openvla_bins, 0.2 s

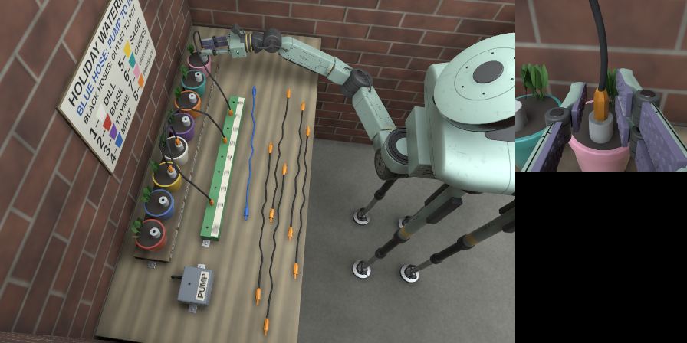R -191 -457 1327, -99 7 13, 0 -89 46, 28. Base. Camera 1131, 0 -45 -89

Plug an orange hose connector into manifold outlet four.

136 128 127 128 129 128 59 128 128 128
